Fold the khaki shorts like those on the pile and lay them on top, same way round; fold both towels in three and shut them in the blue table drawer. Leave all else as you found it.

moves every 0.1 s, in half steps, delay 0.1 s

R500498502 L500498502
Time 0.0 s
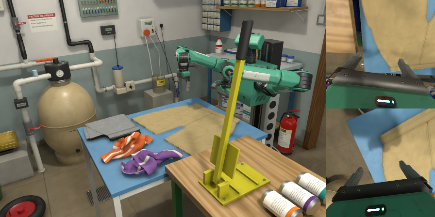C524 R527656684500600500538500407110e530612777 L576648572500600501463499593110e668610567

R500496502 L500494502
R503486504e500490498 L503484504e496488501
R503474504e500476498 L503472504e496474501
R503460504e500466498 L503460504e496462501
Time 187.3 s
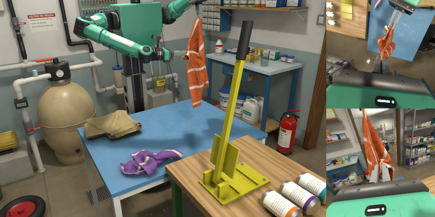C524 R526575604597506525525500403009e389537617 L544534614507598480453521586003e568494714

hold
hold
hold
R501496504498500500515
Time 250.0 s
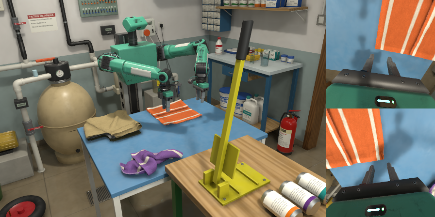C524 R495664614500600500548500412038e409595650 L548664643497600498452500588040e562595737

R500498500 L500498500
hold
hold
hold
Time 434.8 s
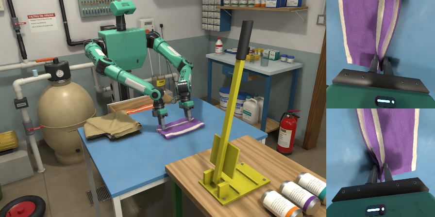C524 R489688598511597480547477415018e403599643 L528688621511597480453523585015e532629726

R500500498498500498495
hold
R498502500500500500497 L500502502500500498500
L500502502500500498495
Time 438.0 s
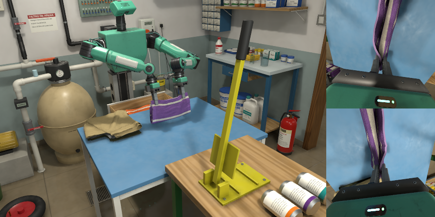C524 R481654614514596476546472416008e384571637 L520654635513596476454527584010e545620735

hold
hold
hold
hold
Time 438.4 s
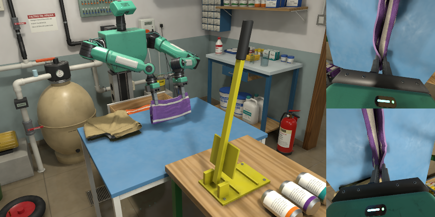C524 R481654614514596476546472416008e384571637 L520654635513596476454527584010e545620735

hold
hold
hold
hold
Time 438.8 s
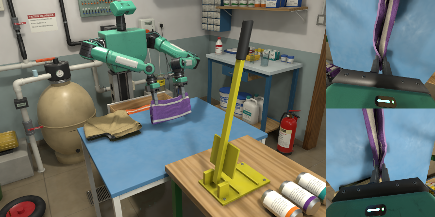C524 R481654614514596476546472416008e384571637 L520654635513596476454527584010e545620735

hold
hold
hold
hold
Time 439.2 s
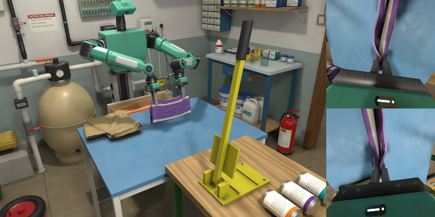C524 R481654614514596476546472416008e384571637 L520654635513596476454527584010e545620735

hold
hold
hold
hold
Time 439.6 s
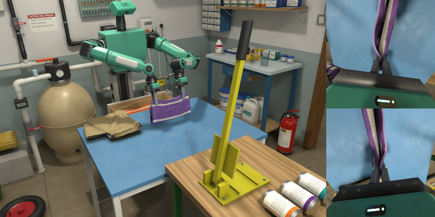C524 R481654614514596476546472416008e384571637 L520654635513596476454527584010e545620735

hold
hold
hold
B499500500
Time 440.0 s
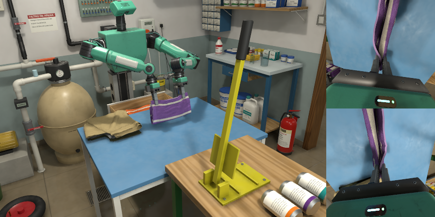C524 R481654614514596476546472416008e384571637 L520654635513596476454527584010e545620735

B492500500
B479500500
L497494507498500498500 B465500500
B453500499
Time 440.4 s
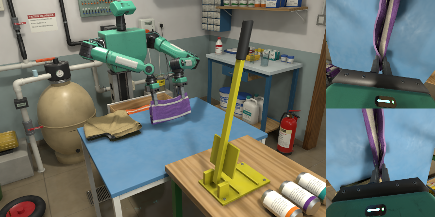C524 R480655616513596476546473415008e383571641 L519655638513596477454527585010e544620738

B445500499
B439500499
B441500500
B445500500
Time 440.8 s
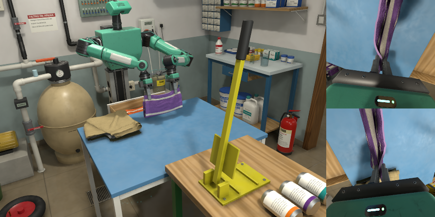C524 R468653637514596476546472416008e371571660 L507653659513596475454528584010e533620758

B454500500
L500500498 B466500499
B480500499
hold
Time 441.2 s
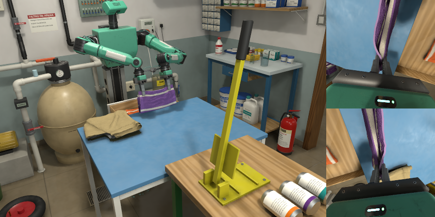C524 R457653656514596475546472416008e361571680 L497653677513596475454528584010e522620776

hold
hold
hold
hold
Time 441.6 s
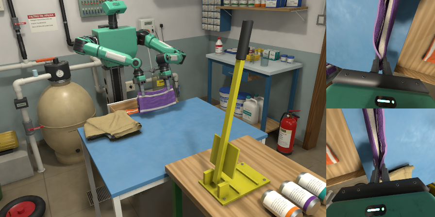C524 R458655655513596476546473415008e361571680 L497655676513596476454527585010e522620776

hold
hold
hold
hold
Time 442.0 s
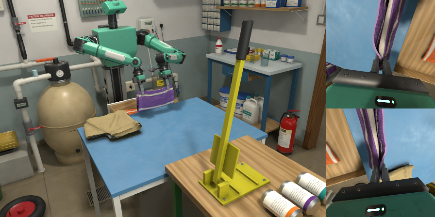C524 R457654656514596476546472416008e361571680 L497654678513596475454528585010e522620777

hold
hold
hold
hold
